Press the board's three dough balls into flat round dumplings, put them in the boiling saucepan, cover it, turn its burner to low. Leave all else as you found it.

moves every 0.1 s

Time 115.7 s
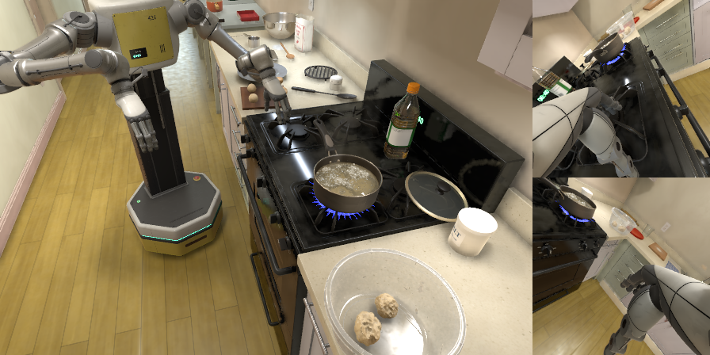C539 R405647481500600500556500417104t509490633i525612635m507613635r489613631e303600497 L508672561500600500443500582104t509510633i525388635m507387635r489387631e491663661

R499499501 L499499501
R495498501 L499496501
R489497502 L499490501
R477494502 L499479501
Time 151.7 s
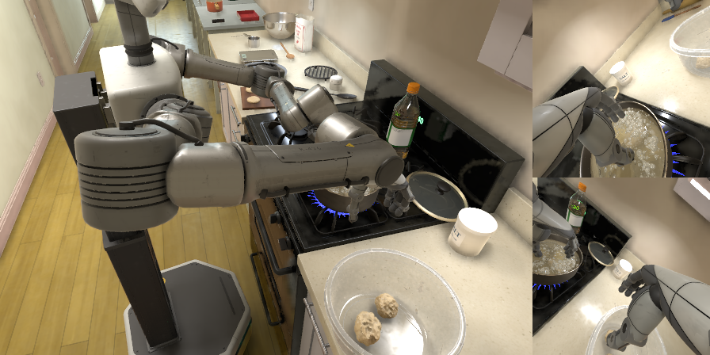C539 R556625378500600500594500535077t511504634i525598636m506598635r489598631e462557322 L558650440500600500402500521059t512487634i525412635m506411635r489411632e501619527

L483468540500492500500e499488529
L478476554500491500500e495481548
L474485563500491501500e490483556
L473488567501491501500e484492557
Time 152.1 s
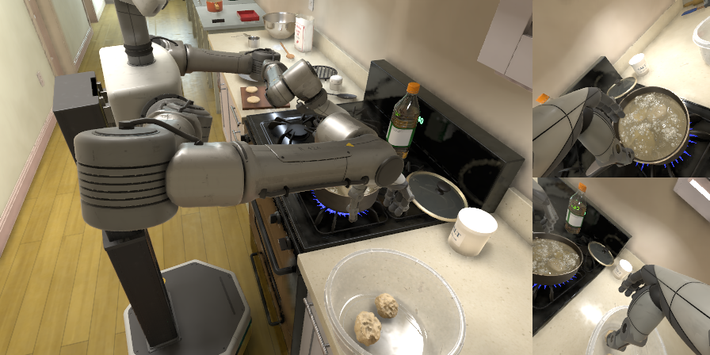C539 R556625378500600500594500535077t511504634i525598636m506598635r489598631e462557322 L549641462501600499400501509059t512487634i525412635m506411635r489411632e499614545

L473490566501491501500e480500552
L473491565501491501500e476500552
L473493565501491501500
L472495565501491501500
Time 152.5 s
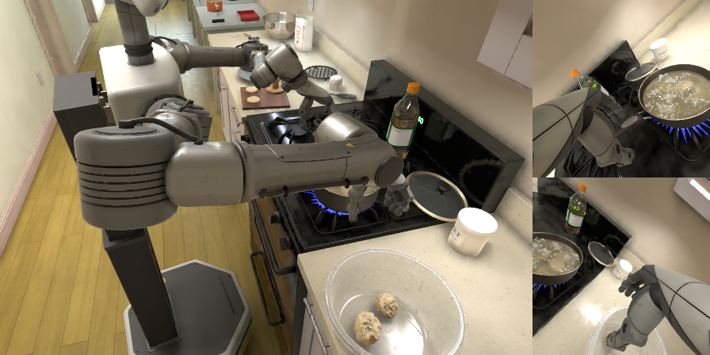C539 R556625378500600500594500535077t511504634i525598636m506598635r489598631e461557322 L539638488501600500400501496059t512487634i525412635m506411635r489411632e489614567

L472496566500491501500
L472499567500491501500
L473502567501491501500
L473506566501491501500e449500545
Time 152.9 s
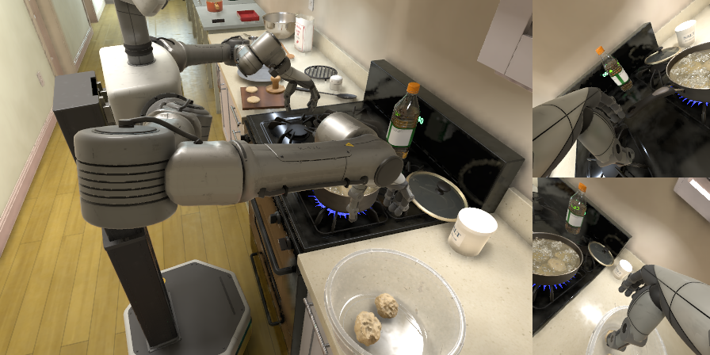C539 R556625378500600500594500535077t511504634i525598636m506598635r489598631e462557322 L528638515501600499401501484059t512487634i525412635m506411635r489411632e471616587

L473509565501491501500
L473513565501491501500
L473516564501491501500
L474518563500491501500
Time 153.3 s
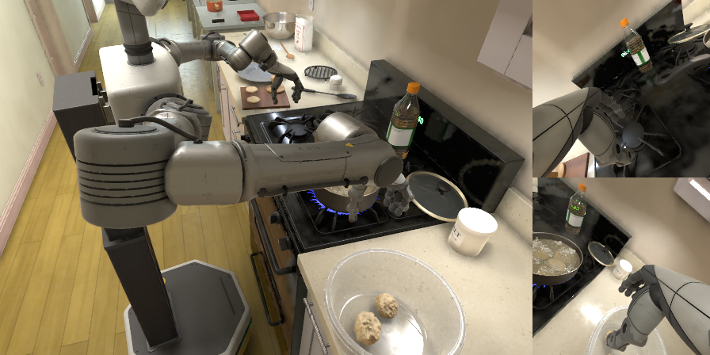C539 R556625378500600500594500535077t511504634i525598636m506598635r489598631e462557322 L517644541500600500404500472059t512487634i525412635m506411635r489411632e446617603

L474518562500491500500e432504523
L474519563501491500500e430501519
L473519563501491500500
L473519563501491500500
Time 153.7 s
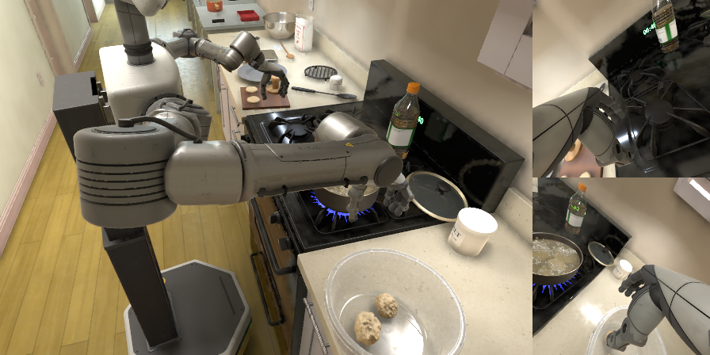C539 R556625378500600500594500535077t511504634i525598636m506598635r489598631e462557322 L507652566500600500408500460059t512487634i525412635m506411635r489411632e417617611

L474518562500491500500
L474518562500491500500
L475518562501491500500
L474519562501491500500
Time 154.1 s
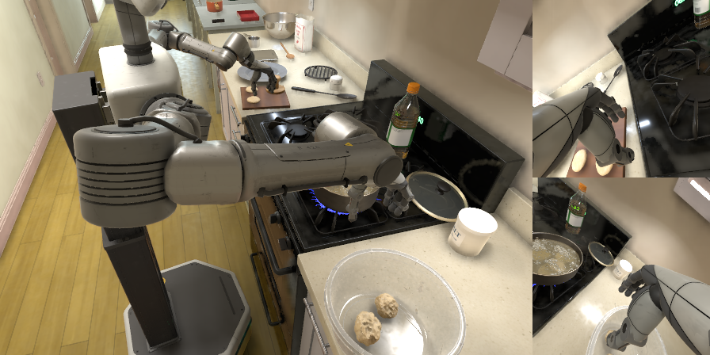C539 R556625378500600500594500535077t511504634i525598636m506598635r489598631e462557322 L497659592500600500414500449059t512487634i525412635m506411635r489411632e393608612

L475518560501492500500e465474496
Re502501500 L476516556500492500500
L480513546500493500500
L487508532501495499500
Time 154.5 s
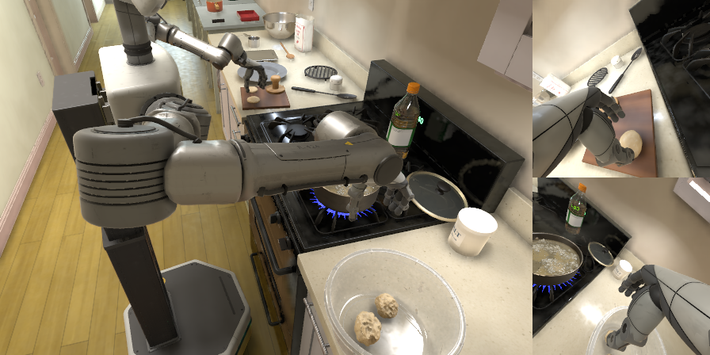C539 R556625378500600500594500535077t511504634i525598636m506598635r489598631e462557322 L488666613500600500420500440059t512487634i525412635m506411635r489411632e381598610

L492506517
hold
hold
L499499499
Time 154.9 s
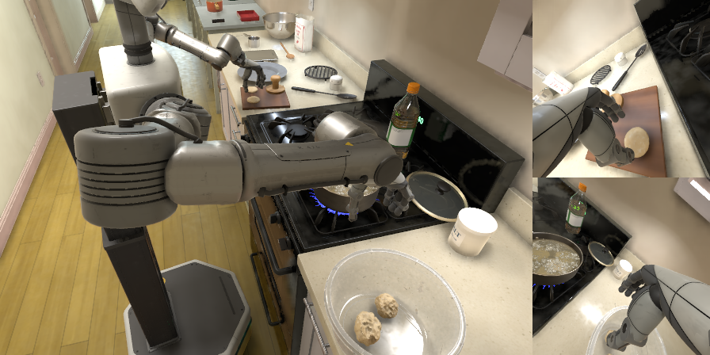C539 R556625378500600500594500535077t511504634i525598636m506598635r489598631e462557322 L487667616501600500420501439059t512487634i525412635m506411635r489411632e379597609

hold
hold
hold
hold
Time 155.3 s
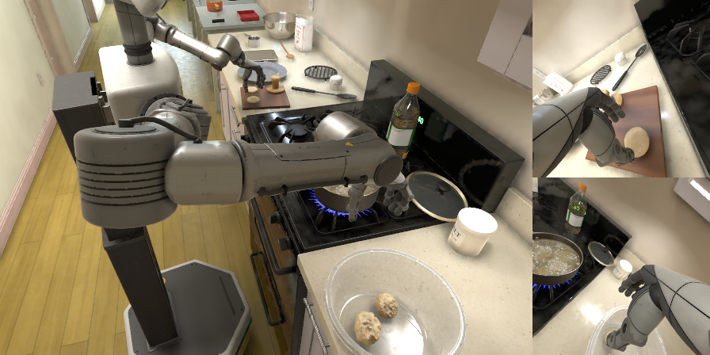C539 R556625378500600500594500535077t511504634i525598636m506598635r489598631e462557322 L487667616500600500420501439059t512487634i525412635m506411635r489411632e379597609

L500499499
hold
L499500499
hold
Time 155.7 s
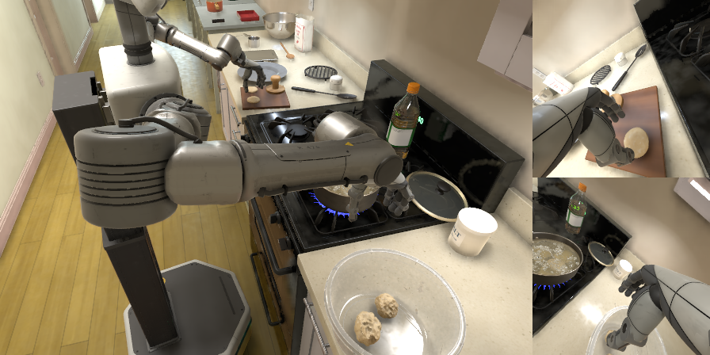C539 R556625378500600500594500535077t511504634i525598636m506598635r489598631e462557322 L487667616500600500420501439059t512487634i525412635m506411635r489411632e379597609

hold
L499506498t500501500i500499500
L500514497t499504500i500496500m500496500r500496500
L500525497t499506500i500494500m500495500r500494500
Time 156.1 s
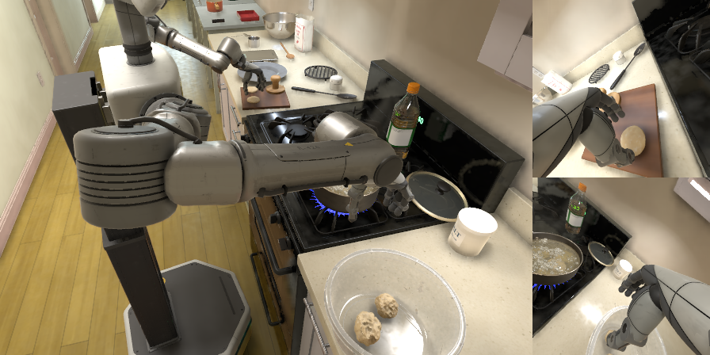C539 R556625378500600500594500535077t511504634i525598636m506598635r489598631e462557322 L487671615500600500420501439063t512489634i525409635m506409635r489409632e380600610

L500530498
L499526498
L499517499
L499507499
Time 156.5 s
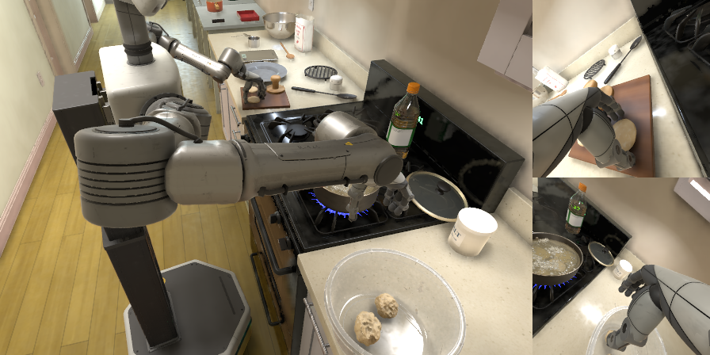C539 R556625378500600500594500535077t511504634i525598636m506598635r489598631e462557322 L487681615500600500420501439070t512492634i525406635m506406635r489405632e380608609

L499502499
hold
hold
hold
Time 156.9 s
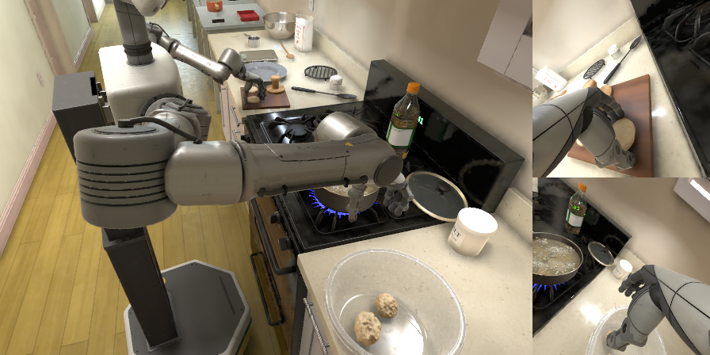C539 R556625378500600500594500535077t511504634i525598636m506598635r489598631e462557322 L487681615500600500420501439070t512492634i525406635m506406635r489405632e380609609

L499499500t501496500i500503500m500503500r500503500
Lt501493500i500507500m500507500r500506500
Lt502490500i500510500m500510500r500509500
Lt500499500i500501500m501500500
